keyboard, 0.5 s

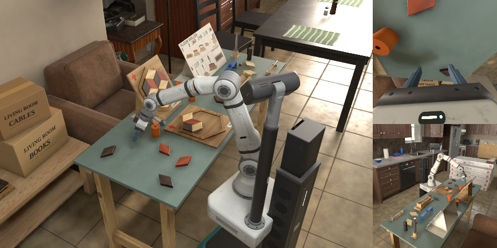R -248 1089 1381, -41 91 9, -20 1 -98, 68. Base. Camera 1179, 0 60 80, 100 0 0

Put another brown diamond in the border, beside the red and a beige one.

> a118 f16 s27 q28 j1
